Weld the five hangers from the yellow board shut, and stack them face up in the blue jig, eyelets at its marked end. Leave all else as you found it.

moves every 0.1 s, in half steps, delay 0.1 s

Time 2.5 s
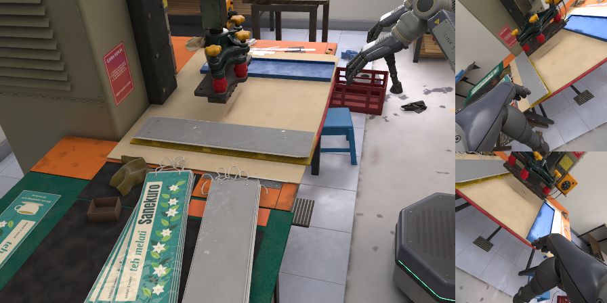C537 R629664606500600500405500531096t515488623i521606624m504606625r487607622l472604602e707667586 L589647515500600500595500469096t515512623i521394624m504394625r487393622l472396602e631636442

hold
hold
hold
hold
R499498501t500501500i500499500m500499500r500499500 L499498501t500499500i500501500m500501500r500501500
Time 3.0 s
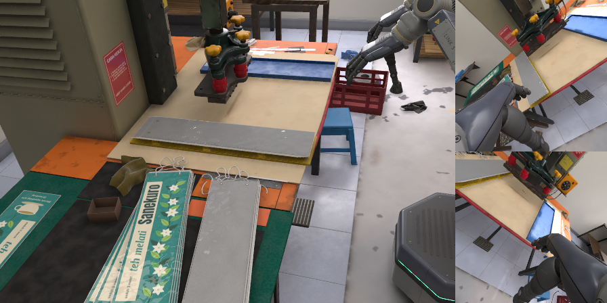C537 R629664606500600500405500531096t515488623i521606624m504606625r487607622l472604602e707667586 L590646515500600500595500469096t515512623i521394624m504394625r487393622l472396602e631636441

R489490503500498506500t500509501i500491501m500491500r500491500l500493504 L493494507502500507500t500491501i500509501m500509500r500509500l500507504
R475480504502498513500t500511501i500487501m500488500r500488500l500491505 L485492514504500514500t500489501i500513501m500512500r500512500l500509505
R458468508505496518500t500515501i500486501m500488500r500488500l501491504 L474488523507500519500t500485501i500514501m500512500r500512500l501509504
R445460510505494521500t500513500i500488500m500488500r500488500l501490504 L463484529508500524500t500487500i500512500m500512500r500512500l501510504
R440456511506494524500t500513500i500488500m500488500r500488500l500492503 L458482532509500526500t500487500i500512500m500512500r500512500l500508503
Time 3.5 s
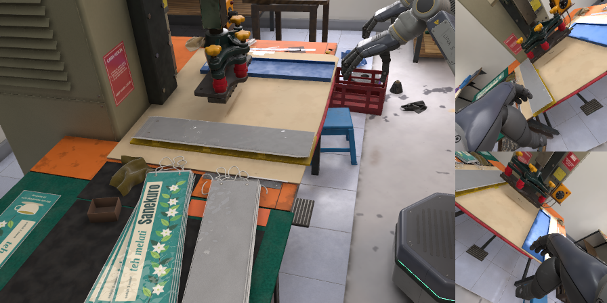C537 R623660607492600502405492529080t515499624i521593625m504595625r488595622l472596607e703667588 L585645518491600503595509469080t515501624i521407625m504405625r488404622l472404607e630637443

R440456511506494527500t500513500i500489500m500488500r500488500l500487502 L458482532509500529500t500487500i500511500m500512500r500512500l500513502
R440456511506494527500t500513500i500488500m500488500r500488500l500487501 L461482532509500529500t500487500i500512500m500512500r500512500l500513501e500508508
R440456511504494525500t500511500i500488500m500488500r500488500l500490500 L461482532509500529500t500489500i500512500m500512500r500512500l500511500e499508510
R440456511504494525500t500509500i500494500m500489500r500489500l500491499 L461484532510500528500t500491500i500506500m500511500r500511500l500509499e501514514
R441456512506494527500t500502500i500495500m500495500r500495500l500497499 L459484533510500528500t500498500i500505500m500505500r500505500l500503500e502518515
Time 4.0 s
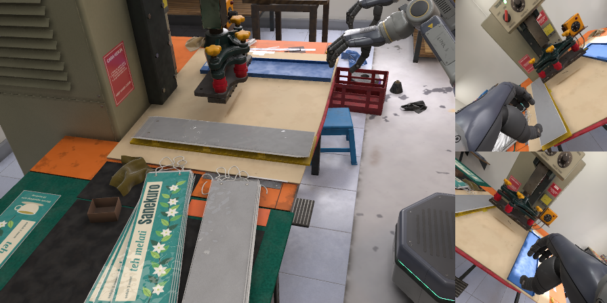C537 R602647610467594506408466521039t515520624i521573626m504575625r488575622l472578610e693666591 L571639528463592512588539471039t515480624i521427626m504425625r488425622l472423610e629639446

R440458513506494527500t500502500m500496500r500497500l500496500 L458484532509500529500t500498500m500504500r500504500l500504500e502518518
R440458511506494527500m500499500l500498500 L459484531509500529500m500501500l500502500e504518520
R440456511507494525500t500507499i500495499m500497499 L461484532510500528500t500493498i500505499m500503499e503518521
R443458510506494524500t500502500i500498500m500499500r500499500 L462484530510500528500t500498500i500502500m500501500e503518524
R454468510504496520500i500501500 L467488525508500524500t500492498i500505499m500503499
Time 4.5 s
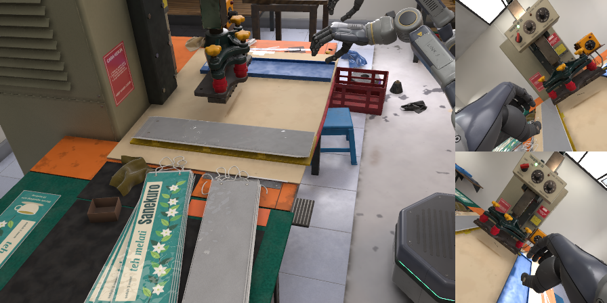C537 R584634614445583509418445513028t515525624i521568625m504569625r488570622l472572609e684664594 L558635537440578519574563476028t515475624i521432625m504431625r488430622l472428609e630643451

R468476506502498515500i500502500 L478492518505500515500t500502501i500498500m500500501
R485486502502498510500 L491494508503500508500m500499500
L499496501
hold
hold
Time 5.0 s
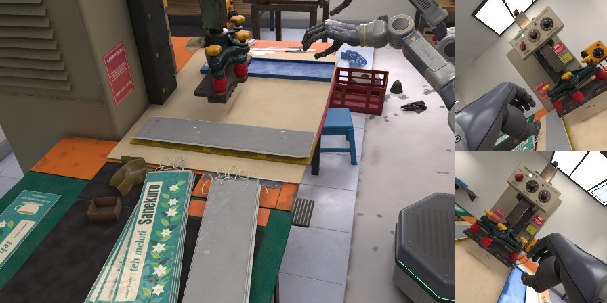C537 R577630615438578509423437511030t515525624i521569625m504569625r488570622l472572609e681663596 L553633541433571522567571478030t515475624i521431625m504431625r488430622l472428609e630646455

hold
hold
L503498500
R504498498
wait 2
L503498500
hold
R501502501 L503500500
R503510500e499510501 L503508500e499508499
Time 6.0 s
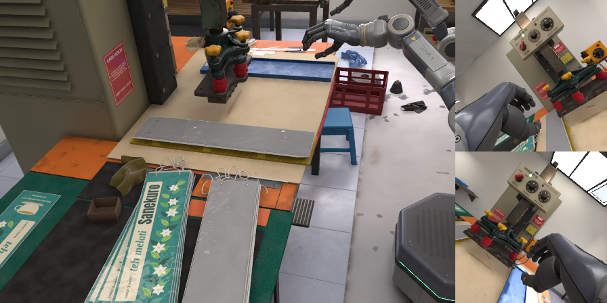C537 R578630615438578509423437511030t515524624i521569625m504569625r488570622l472572609e681663596 L553633541433571522567571478030t515476624i521431625m504430625r488430622l472428609e630646455

R504522501e496522502 L503522500e499522499
R503532500e496534502 L501532499e497534500
R501540499e497540500 L501540499e500540500
R501548501e504542498 L503548500e504546501
R501550501e507542498 L503552500e507546501
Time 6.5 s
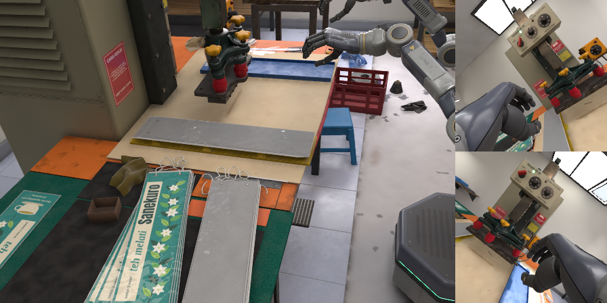C537 R578637615438578509423437511030t515524624i521569625m504569625r488570622l472572609e681670596 L553640541433571522567571478030t515476624i521431625m504430625r488430622l472428609e630653455

R503544500e503540500 L503544500e503542503
R503536500e496538502 L503536500e496538502
R503536500e494538500 L501536501e496538502
R503538500e497540500 L501538501e499540501
R503540500e499540501 L503540500e500540500
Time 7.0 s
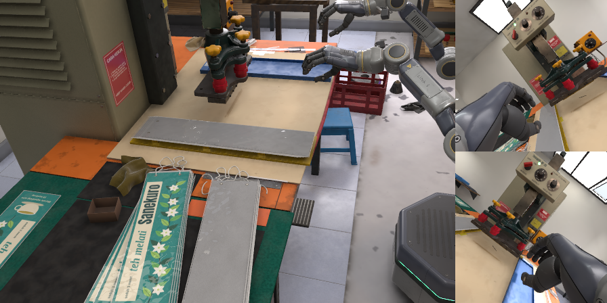C537 R578650615438578509423437511030t515524624i521569625m504569625r488570622l472572609e682682595 L553653541433571522567571478030t515476624i521431625m504430625r488430622l472428609e631665455

R503540500e499540501 L503540500e500540500
R501540499e497540500 L503540500e499540501
R501538499e496540502 L503538500e497540500
R501538501e496540502 L503540500e497540500
R501540501e497540500 L501540501e499540501
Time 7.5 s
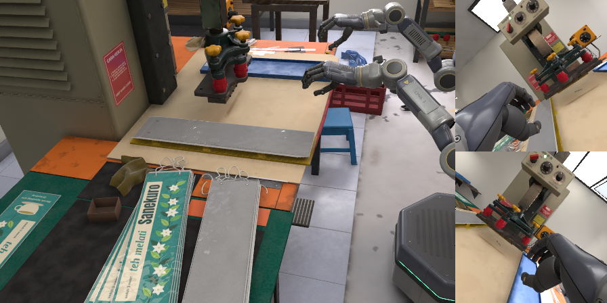C537 R578662615438578509423437511030t515524624i521569625m504569625r488570622l472572609e682694595 L554664541433571522567571478030t515476624i521431625m504430625r488430622l472428609e631677455

R503540500e499540499 L500540500e499540501
R503540500e499540501 L501538499e500540500
R503536500e496540502 L503536500e497538500
R503530500e489538503 L503530500e492534500
R501518499e489528503 L503518500e490524499
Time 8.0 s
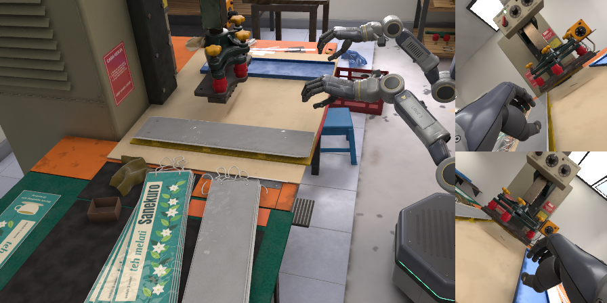C537 R578673615438578509423437511030t515524624i521569625m504569625r488570622l472572609e682705595 L553676541433571522567571478030t515476624i521431625m504430625r488430622l472428609e631688455

R500508500e493512502 L503506500
R503500500
hold
hold
hold
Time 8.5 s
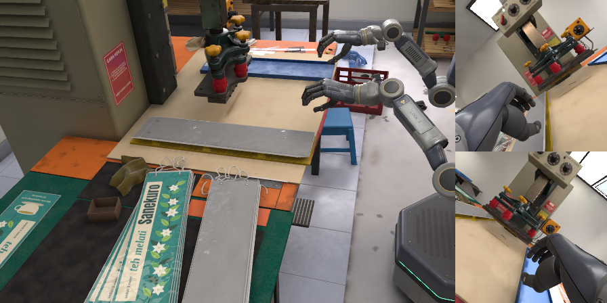C537 R578675615437578509423437511030t515524624i521569625m504569625r488570622l472572609e681709596 L554678541433571522567571478030t515476624i521431625m504430625r488430622l472428609e630691455

L500500500
hold
hold
hold
Re490506505 Le492504500
hold
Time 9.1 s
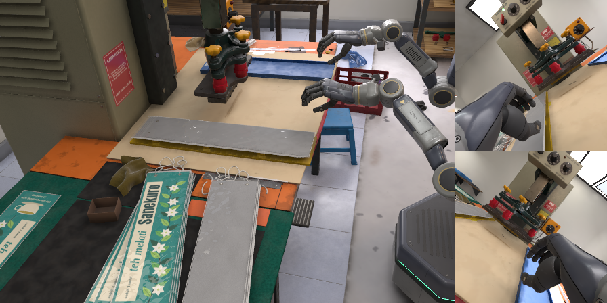C537 R578675615438578509423437511030t515524624i521569625m504569625r488570622l472572609e681709596 L553678541433571522567571478030t515476624i521431625m504430625r488430622l472428609e630691455

Re485510505 Le489508501
Re482510505 Le487508499
Re482512505 L503498500e486508501
Re483510507 Le486508501
Re481512507 Le486510501
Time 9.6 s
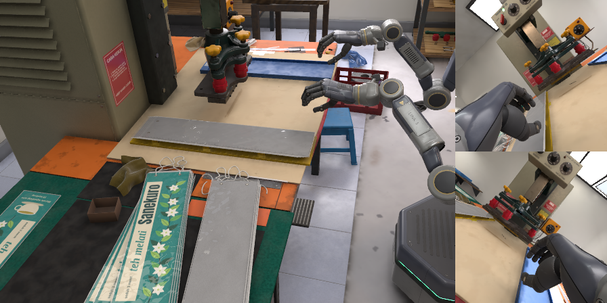C537 R578675615438578509423437511030t515524624i521569625m504569625r488570622l472572609e677712597 L553678541433571522567571478030t515476624i521431625m504430625r488430622l472428609e627693454

Re478514507 Le483510501
Re476514508 Le482510502
Re475514510 Le482510502
R501496501e472514510 Le480510501
Re469514510 Le479510503
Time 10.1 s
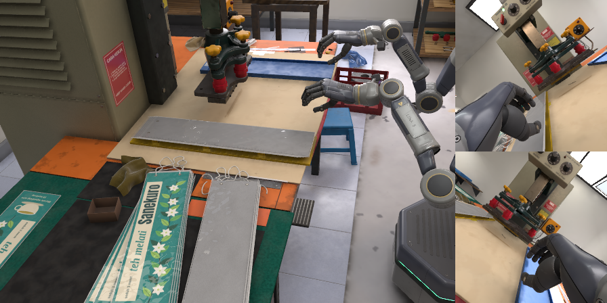C537 R578675615438578509423437511030t515524624i521569625m504569625r488570622l472572609e672716599 L553678541433571522567571478030t515476624i521431625m504430625r488430622l472428609e622696455

R501498499e469516510 Le478512504
Re469516510 Le478512504
Re469514510 Le478512504
Re468514512 Le478512504
Re467514513 Le476512506
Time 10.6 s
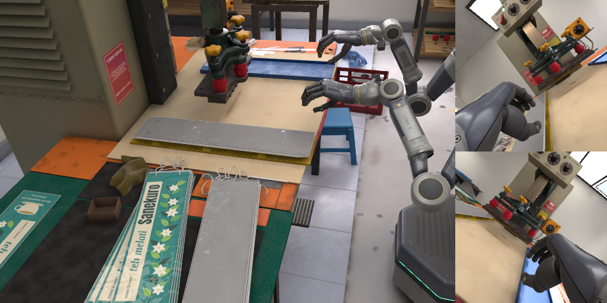C537 R578675615438578509423437511030t515524624i521569625m504569625r488570622l472572609e664721602 L553678541433571522567571478030t515476624i521431625m504430625r488430622l472428609e617700455

Re465512512 Le476512506
Re467512510 Le478512507
Re467510510 Le478510507
Re468510512 Le479510508
Re469508510 Le481512507
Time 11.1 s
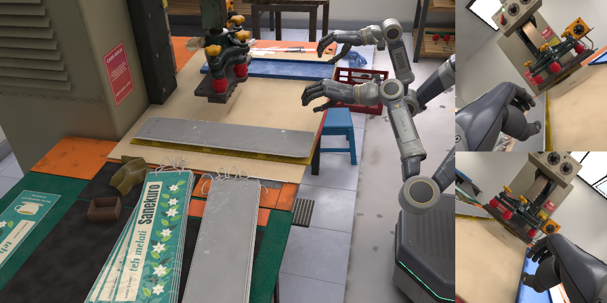C537 R578675615438578509423437511030t515524624i521569625m504569625r488570622l472572609e654724605 L553678541433571522567571478030t515476624i521431625m504430625r488430622l472428609e610703457

Re471506509 Le482510508
Re472506510 Le482510508
Re472506510 Le484510509
Re474504509 Le484512509
Re475504507 Le486510509
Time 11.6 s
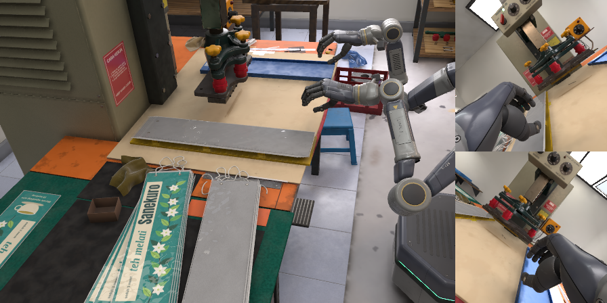C537 R578675615438578509423437511030t515524624i521569625m504569625r488570622l472572609e646727608 L553678541433571522567570478030t515476624i521431625m504430625r488430622l472428609e605706459

Re478504507 Le486510509
Re479504508 Le488510511
Re481502507 Le489510509
Re482502505 Le489510509
Re482502505 Le491510510
